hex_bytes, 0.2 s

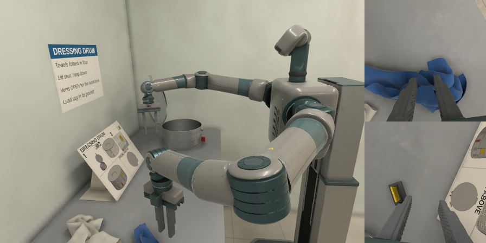R -201 455 1240, 3 97 -22, -99 0 -15, 50. L -78 574 609, 1 100 -2, 81 -2 -58, 32. Base. Camera 667, -1 31 95, 100 4 0

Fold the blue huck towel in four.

8008008008008008009B38608178E77E880D9E4BFE800800800
